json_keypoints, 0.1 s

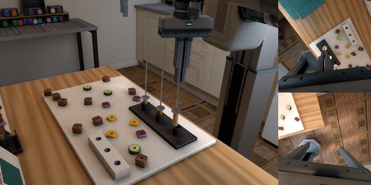R 449 -369 294, 0 0 -100, -14 -99 0, 128. L 480 383 229, 1 0 -100, 99 -16 1, 4. Base. Camera 775 935 496, -27 -85 -46, -95 30 1
{"right": {"points": [449.3, -369.1, 414.0, 459.0, -295.6, 294.1, 438.9, -442.2, 293.9]}, "left": {"points": [478.6, 382.5, 349.4, 491.2, 380.8, 229.5, 467.9, 384.7, 229.3]}, "base": [0.0, 0.0, 0.000]}

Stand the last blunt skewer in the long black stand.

{"right": {"points": [449.6, -369.3, 413.8, 459.3, -295.8, 293.9, 439.2, -442.4, 293.6]}, "left": {"points": [467.5, 378.1, 349.2, 477.2, 376.2, 229.2, 457.5, 379.5, 229.2]}, "base": [0.0, 0.1, 0.000]}
